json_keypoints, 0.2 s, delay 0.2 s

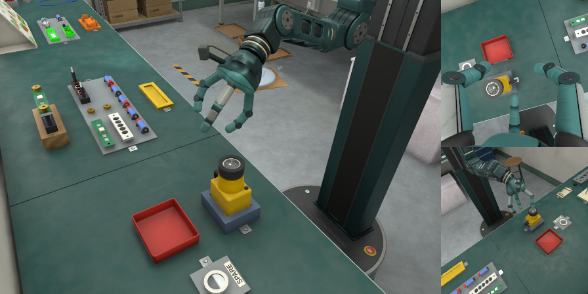R 577 66 229, 52 -9 -85, -63 -71 -32, 82, tips 0 -54 153, 41 23 153, -40 23 153. Base. Camera 866 609 636, -39 -68 -62, -87 49 1
{"arm": {"points": [514.4, 76.5, 331.0, 609.3, 102.3, 245.5, 545.4, 29.9, 213.3], "thumb": [0.0, -54.2, 152.9], "index": [40.5, 23.4, 152.9], "middle": [-40.3, 23.3, 152.9]}, "base": [0.0, 0.0, 0.000]}

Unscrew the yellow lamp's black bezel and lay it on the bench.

{"arm": {"points": [482.0, 95.8, 337.3, 569.3, 128.1, 254.3, 524.1, 90.0, 220.1], "thumb": [0.0, -35.9, 150.9], "index": [20.4, 11.8, 147.9], "middle": [-20.2, 11.6, 147.9]}}
